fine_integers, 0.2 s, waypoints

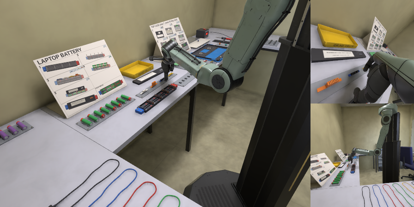R 273 -556 816, -3 -12 -99, -21 -97 13, 37, tips 20 15 143, 22 89 131, 8 53 90, -13 49 80. Base. Camera 509 555 1334, -13 -84 -54, -99 16 -2
27302,-55593,81612,29983,-3145,-245,3672,2032,1474,14319,2185,8854,13105,821,5257,8958,-1335,4863,8002,0,0,0

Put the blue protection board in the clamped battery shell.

27637,-56659,81612,30448,268,48,2361,2232,2474,12819,2286,7954,13005,818,5265,8920,-1334,4863,7969,6,2,4
